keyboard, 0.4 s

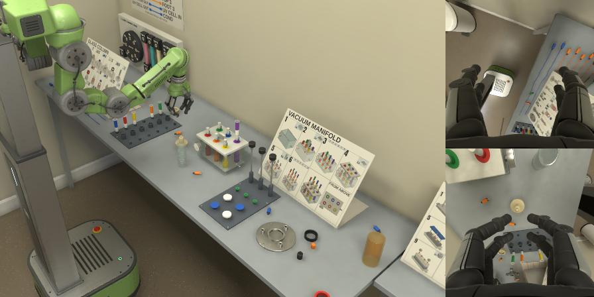R -186 1006 1712, -4 100 7, -84 1 -54, 25, tips 19 -21 146, 18 21 147, -18 20 146, -18 -20 146. L -1028 919 2169, 0 100 -1, 54 0 84, 126, tips 18 74 147, 18 -74 147, -18 -74 147, -18 74 147. Base. Camera 1204, 0 58 82, 100 0 0

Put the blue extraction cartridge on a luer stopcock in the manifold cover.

R> a86 f16 w35 i1 e3 j1 x1
